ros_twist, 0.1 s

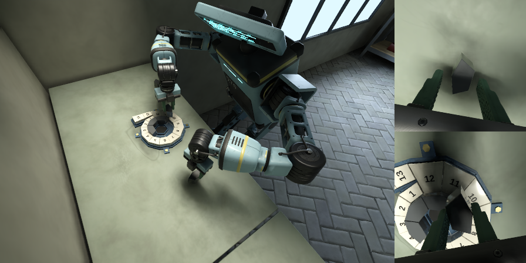R 487 -39 109, 0 0 -100, -100 2 0, 33. L 497 310 65, 1 -1 -100, -36 93 -1, 51. Base. Camera 696 607 768, -33 -54 -78, -90 43 8

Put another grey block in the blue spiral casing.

right_twist: {linear: {x: 0.023, y: 0.100, z: -0.033}, angular: {x: -0.01, y: -0.02, z: 0.41}}
right_gripper: {position: 0.000}
left_twist: {linear: {x: 0.000, y: 0.000, z: 0.000}, angular: {x: 0.00, y: 0.00, z: 0.00}}
left_gripper: {position: 0.051}
cmd_vel: {linear: {x: 0.000, y: 0.000}, angular: {z: 0.00}}
